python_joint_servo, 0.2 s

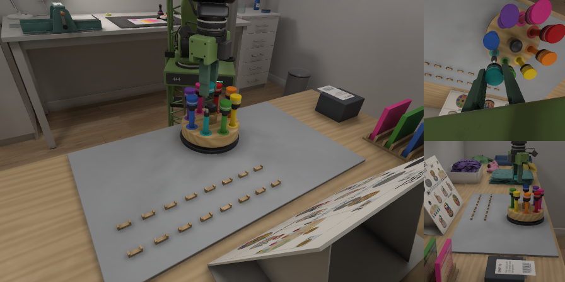R joints -7 29 103 0 48 -57, 803 93 182, 0 0 -100, -90 43 0, 30. Torso joints 575. Base. Camera 1386 93 442, -82 3 -57, -1 100 6
arm.servo_j([-0.124, 0.505, 1.797, 0.001, 0.838, -0.998])
arm.gripper.move(0.030)
torso.move(0.575)
base.move(0.000, 0.000, 0.000)

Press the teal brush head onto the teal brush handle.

arm.servo_j([-0.124, 0.509, 1.800, 0.001, 0.831, -0.998])
arm.gripper.move(0.001)
